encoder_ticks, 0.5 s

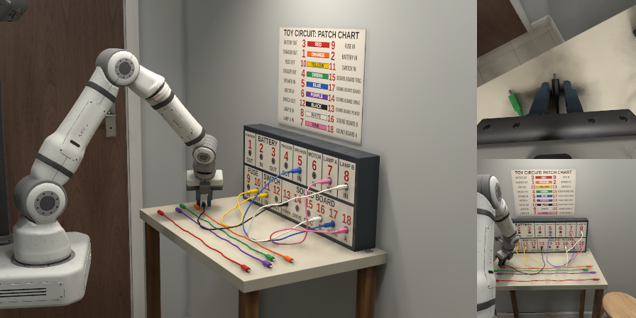R joints -25 29 109 48 36 -100, 517 326 15, 2 50 -87, 100 -5 0, 23. Torso joints 359. Base. Camera 327 -1771 592, 14 97 -20, 99 -14 1
1758,2378,3293,2589,2463,915,23,359,0,0,2048

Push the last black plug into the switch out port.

1760,2381,3290,2590,2468,912,0,358,0,0,2048
